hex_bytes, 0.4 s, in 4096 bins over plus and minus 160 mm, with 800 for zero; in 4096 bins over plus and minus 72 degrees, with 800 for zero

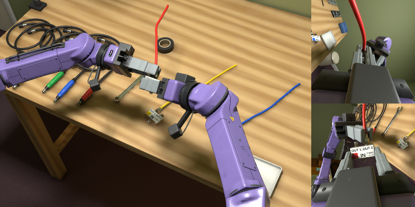R -67 812 682, -67 43 61, 67 71 23, 54. L -68 810 734, 90 -1 -43, -17 -92 -35, 11. Camera 1865, -6 79 61, 100 8 0

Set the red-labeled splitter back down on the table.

8008007FF80080080087A7E980481460580F8BFEC0
